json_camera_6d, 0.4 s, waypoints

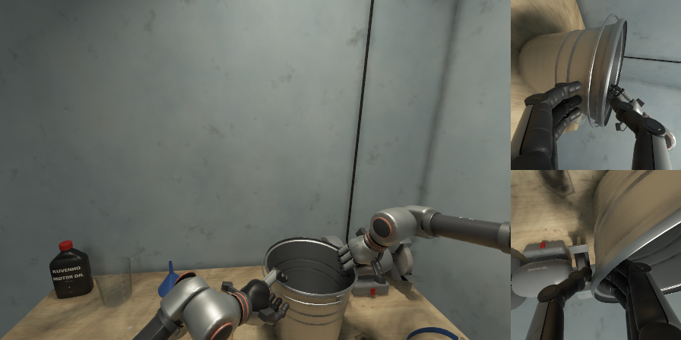R 297 306 697, -17 73 66, -98 -9 -15, 8, tips 0 -15 144, 23 12 146, 0 11 146, -23 11 146. L 65 318 580, 64 18 75, 24 -97 3, 42, tips 0 30 145, 23 -29 146, 0 -29 146, -23 -29 146. Base. Camera 693, 0 -97 -23
{"right": {"position": [0.297, 0.306, 0.697], "rotation": [0.051, 0.675, -0.736, -0.985, -0.089, -0.150], "gripper": 0.008, "thumb": [0.000, -0.015, 0.144], "index": [0.023, 0.012, 0.146], "middle": [0.000, 0.011, 0.146], "ring": [-0.023, 0.011, 0.146]}, "left": {"position": [0.065, 0.318, 0.580], "rotation": [-0.733, -0.159, 0.661, 0.240, -0.970, 0.032], "gripper": 0.042, "thumb": [0.000, 0.030, 0.145], "index": [0.023, -0.029, 0.146], "middle": [0.000, -0.029, 0.146], "ring": [-0.023, -0.029, 0.146]}, "base": [0.000, 0.000, 0.000]}

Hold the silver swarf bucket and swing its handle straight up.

{"right": {"position": [0.298, 0.306, 0.696], "rotation": [0.051, 0.675, -0.736, -0.985, -0.089, -0.150], "gripper": 0.000, "thumb": [0.000, -0.009, 0.145], "index": [0.023, 0.013, 0.146], "middle": [0.000, 0.004, 0.146], "ring": [-0.023, 0.005, 0.146]}, "left": {"position": [0.067, 0.318, 0.582], "rotation": [-0.733, -0.158, 0.662, 0.233, -0.972, 0.027], "gripper": 0.042, "thumb": [0.000, 0.031, 0.145], "index": [0.023, -0.029, 0.147], "middle": [0.000, -0.029, 0.147], "ring": [-0.023, -0.029, 0.147]}, "base": [0.000, 0.000, 0.000]}
